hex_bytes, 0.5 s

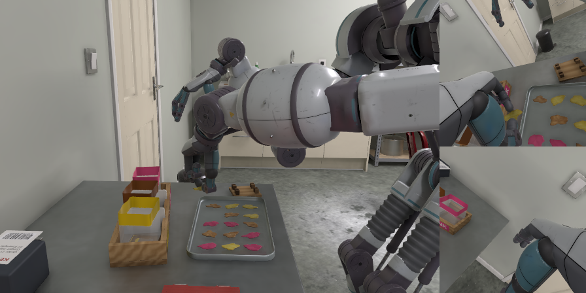R -75 208 1194, 0 100 0, -99 0 -10, 119, tips 21 -14 152, 30 130 154, 6 130 155. L -47 329 821, -1 100 1, 55 1 -84, 8, tips 24 -37 133, 27 -75 135, 8 -56 81. Base. Camera 418, 0 26 97, 100 0 0

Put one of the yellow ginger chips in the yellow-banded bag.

8008008008008008000008008008008008008008008008002A193568E800800800FFF800800800800800800800800800800800800
